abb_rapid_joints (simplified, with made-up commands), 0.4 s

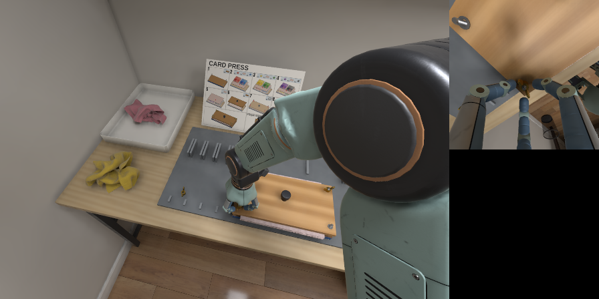R joints -35 28 120 -8 27 -158, 326 246 89, -1 0 -100, -94 -34 1, 33, tips 0 -24 146, 21 12 147, -21 12 146. Torso joints 293. Base. Camera 44 228 738, 60 14 -79, 23 -97 0
MoveAbsJ [-35.5,27.8,120.2,-7.9,27.0,-157.5], v10, fine, tool0;
g_MoveTo 32.7;
Set_thumb [0.0,-24.0,146.2];
Set_index [21.4,12.2,146.9];
Set_middle [-21.2,12.1,146.5];
Set_torso [293.3];
Set_base [0.0,0.0,0.0];

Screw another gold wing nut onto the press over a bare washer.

MoveAbsJ [-35.4,28.6,120.3,-8.2,26.0,-157.1], v20, fine, tool0;
g_MoveTo 31.3;
Set_thumb [0.0,-22.6,146.2];
Set_index [19.9,11.1,146.5];
Set_middle [-19.7,11.5,146.5];
